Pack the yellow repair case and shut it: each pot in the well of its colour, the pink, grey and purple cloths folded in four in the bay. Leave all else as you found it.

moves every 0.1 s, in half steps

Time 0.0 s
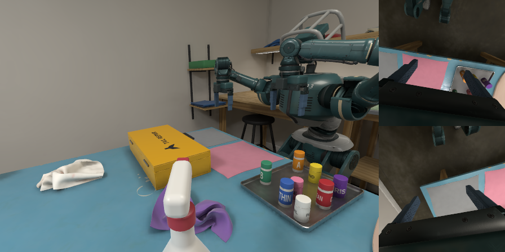C517 R539551502500600500540500409110e551507575 L584542428500600500540500408110e644500384

hold
B504500500
B515500500
B530500500
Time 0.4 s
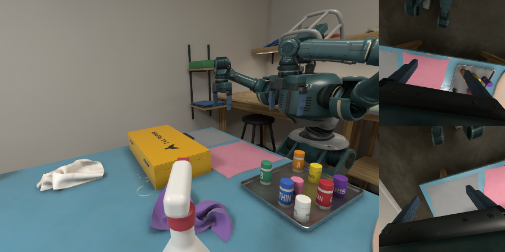C517 R535551500500600500541500409110e548507574 L581542427500600500540500408110e641500383

B543500500
B553500500
B558500500
B560500500
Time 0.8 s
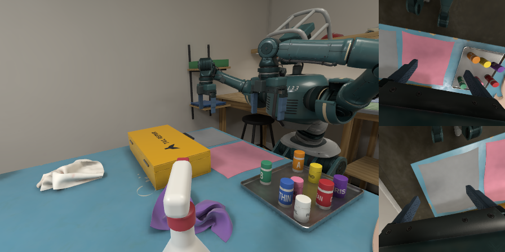C517 R514551491500600500540500409110e529507565 L559542417500600500540500408110e622500374

B556500500
B549500500
B538500501
B524500501
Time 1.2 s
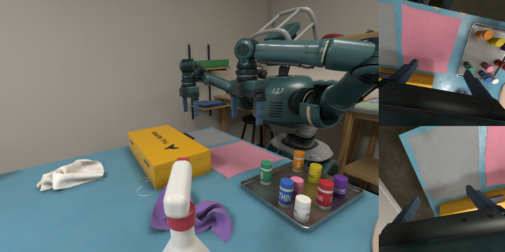C517 R495551482501600500541500409110e509507556 L541543409500600500540500408110e602500365

B510500500
hold
hold
hold
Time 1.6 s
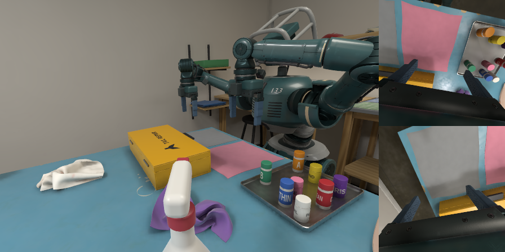C517 R495551482500600500541500409110e507507555 L541542409500600500540500408110e600500364

hold
hold
hold
R501502494499500504500
R501504487496500507500
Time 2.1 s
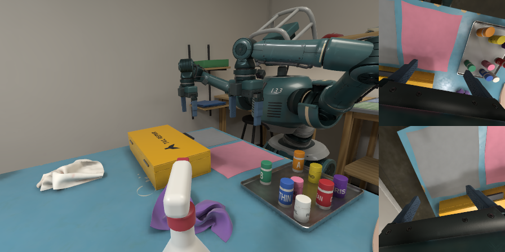C517 R495551482499600500541500409110e507507555 L541542409500600500540500408110e600500364

R503506479493498512500
R502506473492498518500
R504508466489498523500
R505510460486498526500
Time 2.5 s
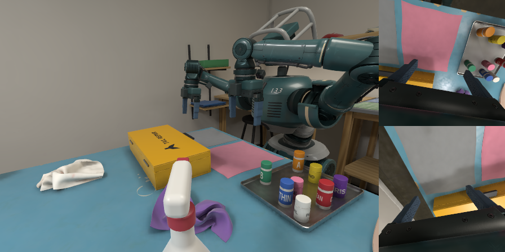C517 R495553476487599494542500409110e507506554 L541542409500600500540500408110e600500364

R504510458486498528500
R504510458486500528500
R504510458486498528500
R504510458486498528500
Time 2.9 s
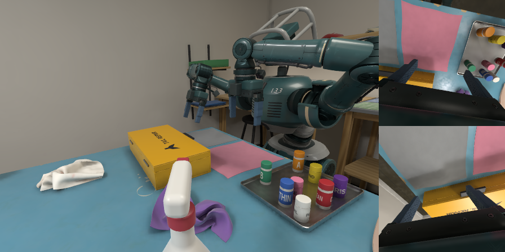C517 R496555468469594485542499409110e506505550 L541542409500600500540500408110e600500364

R506508457486498528500e502486473
R506508457486498528500e501484469
R506506457486498528500e500488465
R506508457486498526500
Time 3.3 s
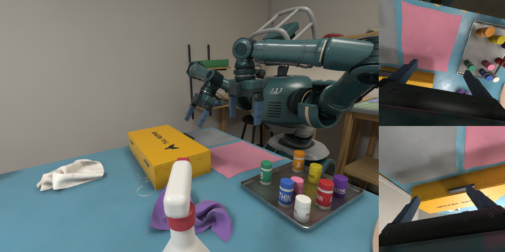C517 R497557459450583476544500410110e506502543 L541542409500600500540500408110e600500364

R505508460486498526500
R505508462487498526500
R508506463487498524500
R507504468489498521500
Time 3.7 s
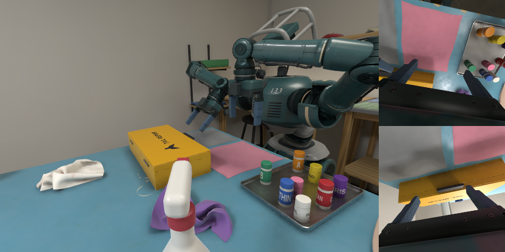C517 R499558449434568467545500411110e506502534 L541542409500600500540500408110e600500364

R505502476492498516500
R504502481495498514500
R501502487496500509500
R500502492497500507500
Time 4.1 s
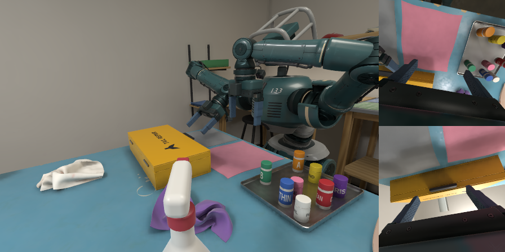C517 R499559445428559463546500411110e506502528 L541542409500600500540500408110e600500364

R501502496
R501500498498500500500
hold
hold
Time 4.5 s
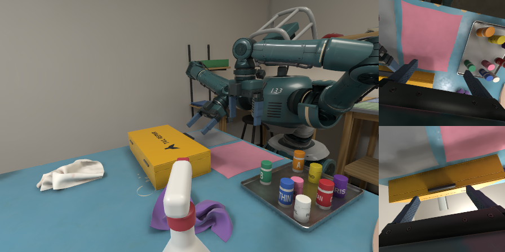C517 R499559444427557462546500411110e506502527 L541542409500600500540500408110e600500364

R491506498500500500495
R484514492
R476518487
R474520486500500500495
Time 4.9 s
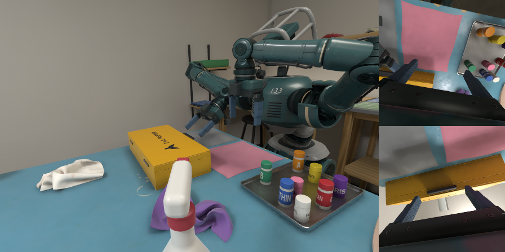C517 R496561443427557462546500411105e505504526 L541542409500600500540500408110e600500364

R474520487
R479518489500500500496
R486514491
R490508494
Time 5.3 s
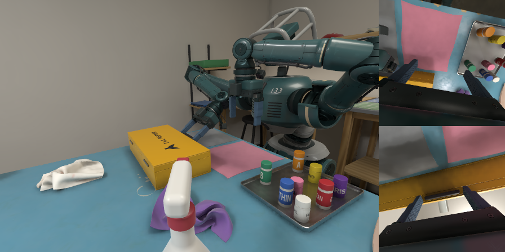C517 R492565440427558463545500411096e504507525 L541542409500600500540500408110e600500364

hold
hold
R500500500500500500495
hold
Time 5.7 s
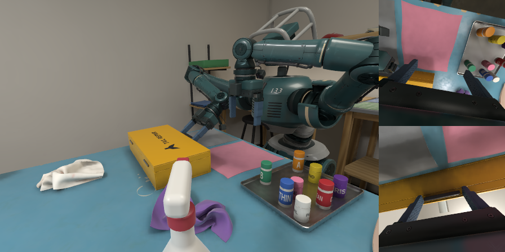C517 R491566440427557463546500411091e504507525 L541542409500600500540500408110e600500364

R500500500500500500495
hold
R500500500500500500495
hold
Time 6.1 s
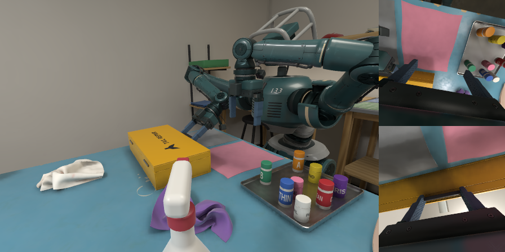C517 R491566440427557463546500411081e504507525 L541542409500600500540500408110e600500364

R500500500500500500495
hold
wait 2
R500496500500500500495
R500488500
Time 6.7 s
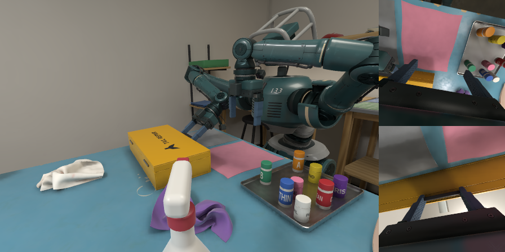C517 R491566440427558463546500411080e504507525 L541542409500600500540500408110e600500364

R498474499500500502500
R495460497499500504500
R493452496497500505500
R490450494
